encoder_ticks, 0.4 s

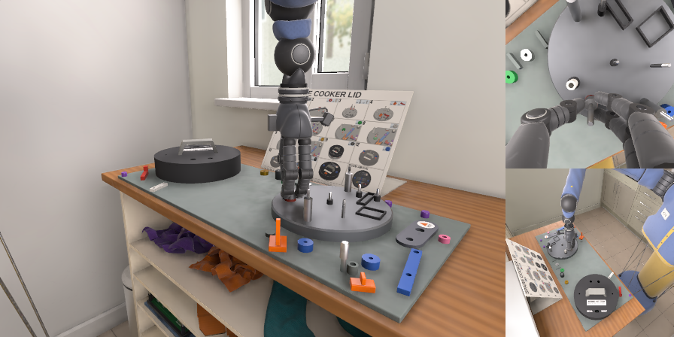R joints 109 35 -121 112 -65 7 -87, 716 -175 59, 1 2 -100, -32 -95 -2, 14, tips 0 -20 176, 15 16 177, -15 17 178. Torso joints 719. Base. Camera 362 -701 278, 43 86 -27, 89 -45 -1
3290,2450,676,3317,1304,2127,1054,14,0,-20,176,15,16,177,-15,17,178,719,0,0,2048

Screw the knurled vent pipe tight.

3266,2465,713,3327,1278,2091,1540,0,0,-11,173,15,11,176,-15,11,176,719,0,0,2048
